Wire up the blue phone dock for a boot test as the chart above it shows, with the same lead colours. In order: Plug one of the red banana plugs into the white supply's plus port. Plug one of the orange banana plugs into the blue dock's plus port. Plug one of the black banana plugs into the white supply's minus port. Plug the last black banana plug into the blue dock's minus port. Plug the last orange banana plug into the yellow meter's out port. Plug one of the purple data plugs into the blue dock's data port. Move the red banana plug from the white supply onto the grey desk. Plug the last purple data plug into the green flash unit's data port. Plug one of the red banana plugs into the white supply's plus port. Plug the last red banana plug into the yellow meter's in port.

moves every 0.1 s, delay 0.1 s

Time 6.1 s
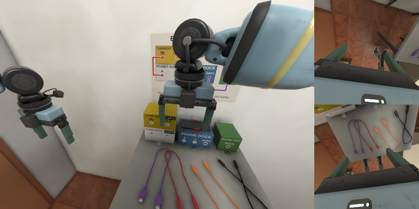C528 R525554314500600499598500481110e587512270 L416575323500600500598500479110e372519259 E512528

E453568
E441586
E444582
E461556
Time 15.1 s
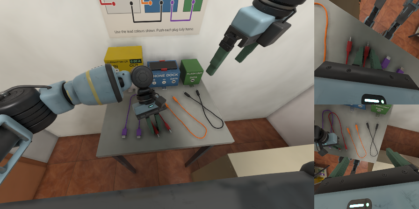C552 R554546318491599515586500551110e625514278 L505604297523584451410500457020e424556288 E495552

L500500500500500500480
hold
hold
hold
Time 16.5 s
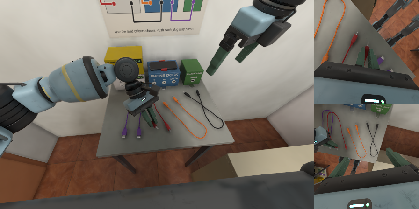C552 R554545318491599515586500551110e625514278 L503595300538584461428500430011e414552286 E495552

L491494510500480500500e481493492
L491494511500480500500
L490495511500481500500
L490496512500481500500
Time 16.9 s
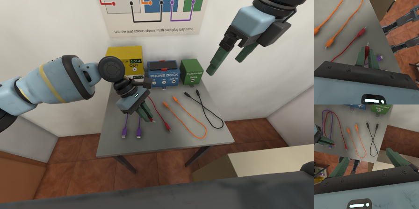C552 R554545318491599515586500551110e625514278 L499592305548584474452500412011e406550282 E495552

L489496513500481500500
L489496513500481500500
L488497513500481500500
L488498514501481500500e486493491
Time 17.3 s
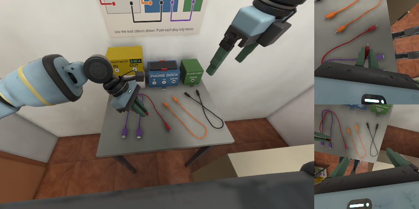C552 R554545318491599515586500551110e625514278 L494591310553584489479500402011e399549278 E495552

L487498514501481500500e487492491
L487498514500481500500e489495492
L487499514500481500500e489495492
L487500515500481500500
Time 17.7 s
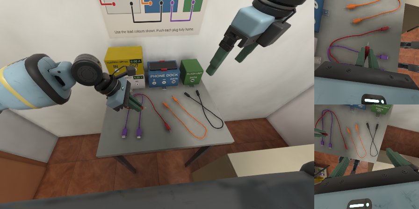C552 R554546318491599515586500551110e625514278 L489590316554584503504501400011e393547274 E495552

L486499515500481500500
L486500515500481500500
L487501515500480500500
L487501515500480500500
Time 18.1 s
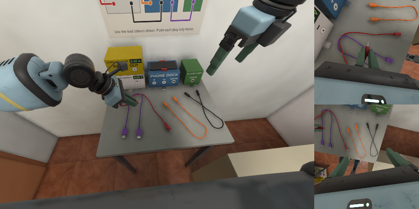C552 R554545318491599515586500551110e625514278 L483590323550584520536500407011e390545272 E495552

L487501515501481500500
L487502514501481500500
L487502514500481500500e500497500
L487502514500481500500e501496501
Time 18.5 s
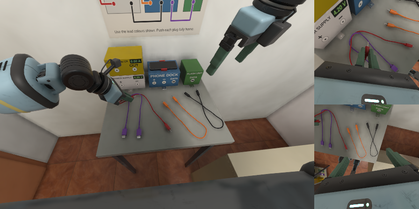C552 R554545318491599515586500551110e625514278 L477590329543584534561501421011e388545270 E495552

L488503514500480500500
L489503513500480500500
L489503513500481500500
L489503512500481500500
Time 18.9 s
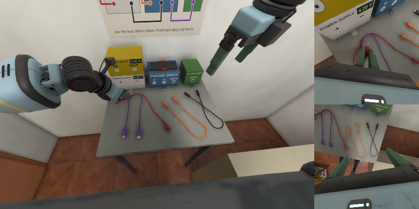C552 R554545318491599515586500551110e625514278 L472592335531584544582500442011e389544271 E495552

L490504512500481500500
L491504512500481501500
L491504511500480501500e511499509
L492504510500480500500e510499508
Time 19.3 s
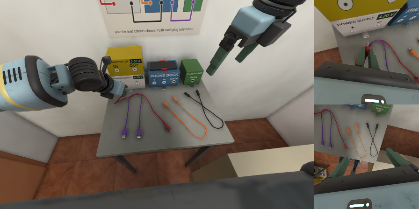C552 R554545318491599515586500551110e625514278 L467593341517584551595500468011e392545273 E495552

L493505509501481500500
R500500500 L494506508500482500500
L495506507500483500500
L497504507500486500500
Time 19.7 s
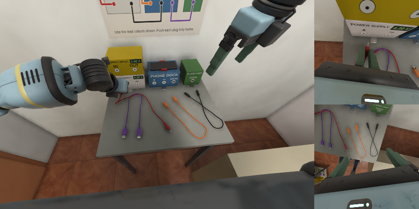C552 R554546318491599515586500551110e625514278 L464596345502584554600500496011e397546277 E495552

L498503505500492500500
L499502503
L499502501
hold
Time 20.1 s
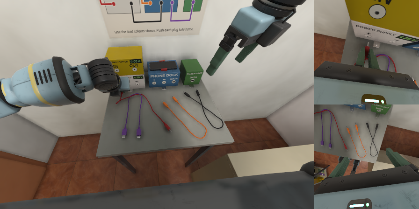C552 R554546318491599515586500551110e625514278 L463597347494584554599500510011e400548279 E495552

hold
hold
hold
L498500503
L496501506
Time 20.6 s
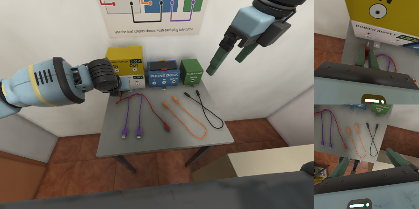C552 R554546318491599515586500551110e625514278 L463597347495584554600500510011e400548279 E495552

L496501508
L497500508
L499500507
L499500506
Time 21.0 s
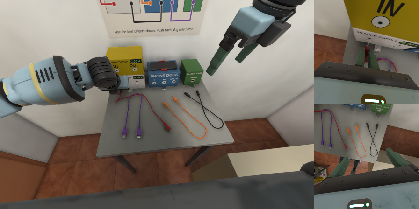C552 R554546318491599515586500551110e625514278 L462597350495584553600500510011e400548279 E495552

L499500507
L499500509e504496503
L499500511501499501500
L498501513502499501500
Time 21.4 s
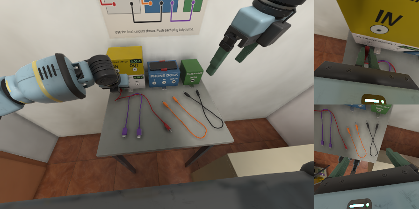C552 R554545318491598515586500551110e625514278 L461598353495585553600500510011e401547280 E495552

L499501512
L498501512
hold
hold
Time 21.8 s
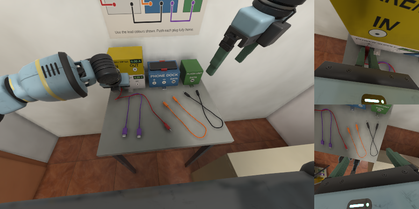C552 R554545318491598515586500551110e625514278 L461598354494585552599501511011e402547282 E495552

hold
L498501513504500500500
L498502515
L498502517504500500500
L498502518504500500500
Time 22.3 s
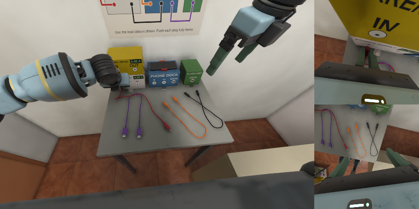C552 R554545318491598515586500551110e625514279 L461598355493584553599501511011e402547282 E495552

L498502517
hold
hold
L498501511503501499500
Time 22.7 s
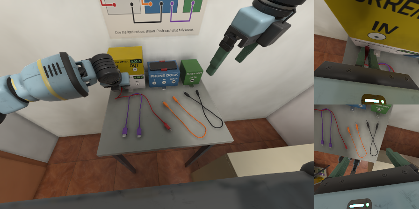C552 R554545318491598515586500551110e625514279 L461598355493585553599501511011e403548282 E495552

L499501506502501499500
L499500503
L500500501501500500500
L500500501
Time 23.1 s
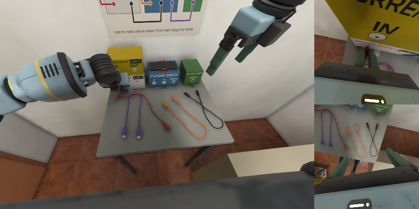C552 R554546318491599515586500551110e625514278 L461598354494585553599501510011e402547280 E495552

L500500501501500500510
hold
hold
hold
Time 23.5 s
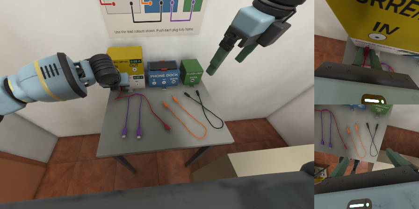C552 R554546318491599515586500551110e625514278 L461598354494584554599501510021e402547280 E495552

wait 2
R491512503502499501460 L501486493
R480524507504499502460 L503472485498502500500
R472533509505499503460 L505464476494506500500e490478495
R468536510506499504460 L507464469489511499500e491476495
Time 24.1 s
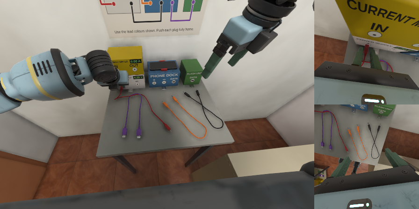C552 R550551320490598517585500552096e624516280 L462592351495585553600501509021e400545280 E495552

R467537510506498504460 L509465463488513500500e491478494
R466538510506498504460 L510466459488513501500e494479495
R466538510506498504468 L511469457487513501500
R467538510506498504500 L511470456487513501500
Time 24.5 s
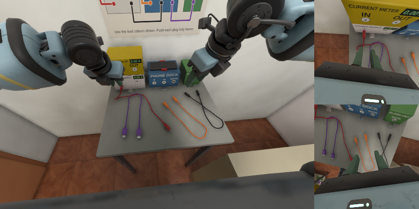C552 R536567324484595525584500554038e618522286 L465576336503592540600501491021e397535277 E495552

R468538510507498504500e483516514 L511470456488512502500
R470539510507498505500 L511471458489512503500
R474537508507498505500 L510475464491510503500
R480533506506498504500 L507480474493506502500
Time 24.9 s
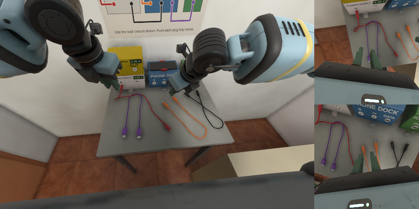C552 R524582328479592533583499556021e610529293 L469565319506597525597501475021e398528277 E495552

R488523504504499503500 L504488486496503501500
R495514502 L501496495
R499507501
R500504501
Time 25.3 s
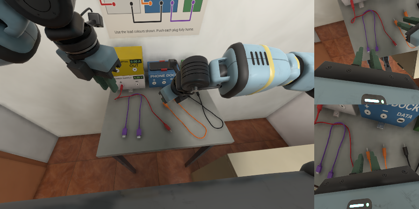C552 R516594330473588538582500558021e606536295 L472558310505599516594501467021e399525277 E495552

hold
hold
hold
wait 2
R501508500
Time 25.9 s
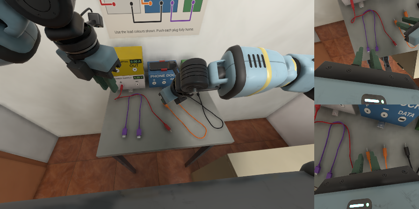C552 R516595330473588538582500558021e606537295 L472558310505599516594501467021e399525277 E495552

R501515500
R501519500
R501518500
R501516500
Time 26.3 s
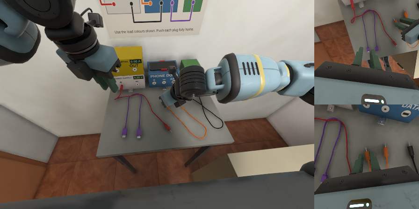C552 R516601330473588538582500557021e606540295 L472558310505599516594501467021e399525277 E495552

R500512500
R500506500
hold
hold
R500501500500500500479
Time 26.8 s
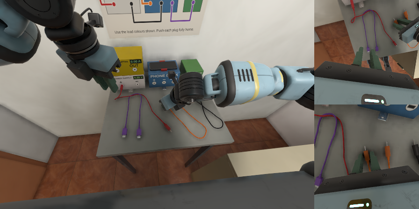C552 R516605330473588539582500557021e606543296 L472558310505599516594501467021e399525277 E495552

hold
hold
hold
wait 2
R499486503500503499500
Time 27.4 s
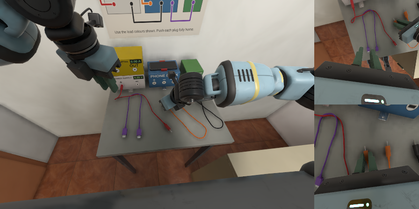C552 R516605330472588539582500558011e606543296 L472558310505599516594501467021e399525277 E495552

R496471506500507499500e492481504
R489468512500512500500e481480508
R484475518500517500500
R481487524500519500500
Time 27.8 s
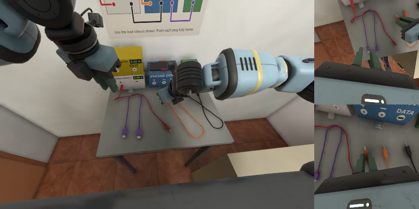C552 R514596333477588541587500549011e602537297 L472558310505599516594501467021e399525277 E495552

R480497527501519500500
R482509528501518500500
R486514527501517501500
R492514521501512501500
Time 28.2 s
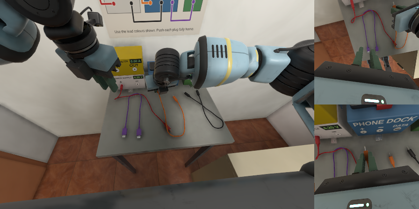C552 R506594344490588546597499523011e587536302 L472558310505599516594501467021e399525277 E495552

R496510513500507500500
R499506506500503500500
R500503503
hold
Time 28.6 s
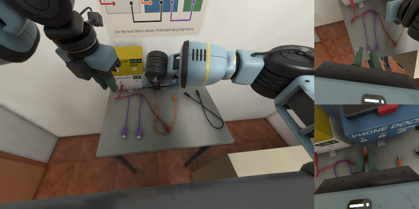C552 R504599350495588547599500510011e580539303 L472558310505599516594501467021e399525277 E495552

hold
hold
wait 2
R499500503
R499500505
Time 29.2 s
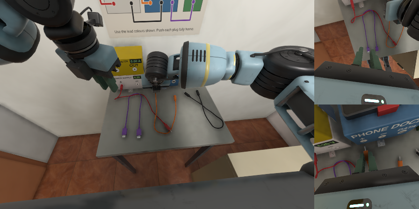C552 R504599351495588547599500510011e580540303 L472558310505599516594501467021e399525277 E495552

R499500506
R500499507
R500499506
R499500506
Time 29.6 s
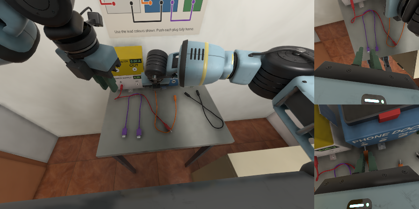C552 R503599353495588547599500510011e579540303 L472558310505599516594501467021e399525277 E495552

R499500508
R499500509
R499500511501499500500
R499501514
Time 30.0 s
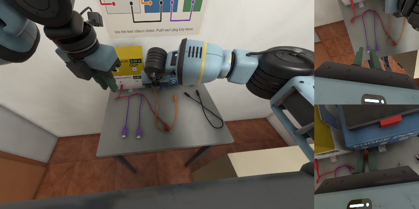C552 R503599356495589546599500510011e577540304 L472558310505599516594501467021e399525278 E495552

R499501512503500501500
R499501512
hold
hold
